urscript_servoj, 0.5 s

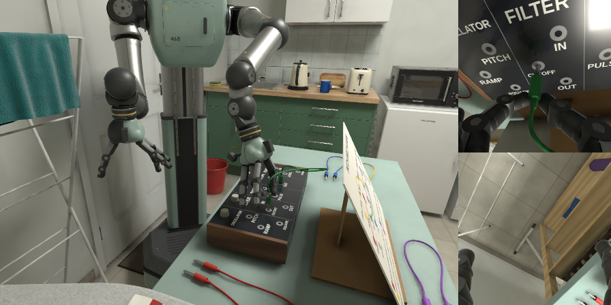R joints 20 -2 5 96 -8 -116 -86, 571 -233 951, 0 -1 -100, 0 100 -1, 126, tips 0 -76 145, 23 103 129, 0 74 147, -23 103 129. L joints 83 3 -114 52 -62 -19 84, 731 114 917, 40 22 -89, -53 85 -3, 6, tips 0 12 144, 23 -87 141, 0 -11 146, -23 -84 142. Torso joints 855. Base. Camera 1321 -180 1281, -89 27 -36, 29 96 1
servoj([0.3569, -0.0394, 0.0820, 1.6806, -0.1427, -2.0261, -1.5037]) # right
rq_move(0) # right
set_thumb([0.000, -0.076, 0.145]) # right
set_index([0.023, 0.103, 0.129]) # right
set_middle([0.000, 0.074, 0.147]) # right
set_ring([-0.023, 0.103, 0.129]) # right
servoj([1.4468, 0.0465, -1.9846, 0.9047, -1.0869, -0.3346, 1.4715]) # left
rq_move(243) # left
set_thumb([0.000, 0.012, 0.144]) # left
set_index([0.023, -0.087, 0.141]) # left
set_middle([0.000, -0.011, 0.146]) # left
set_ring([-0.023, -0.084, 0.142]) # left
set_torso([0.855])
set_base([0.000, 0.000, 0.0000])

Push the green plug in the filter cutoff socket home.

servoj([0.3598, -0.0389, 0.0819, 1.6744, -0.1425, -2.0241, -1.5036]) # right
set_thumb([0.000, -0.075, 0.145]) # right
set_index([0.023, 0.102, 0.130]) # right
set_ring([-0.023, 0.102, 0.130]) # right
servoj([1.4228, 0.0325, -1.9914, 0.8696, -1.0673, -0.3338, 1.4560]) # left
rq_move(255) # left
set_thumb([0.000, -0.007, 0.135]) # left
set_index([0.023, -0.085, 0.142]) # left
set_middle([0.000, 0.019, 0.129]) # left
set_ring([-0.023, -0.078, 0.145]) # left
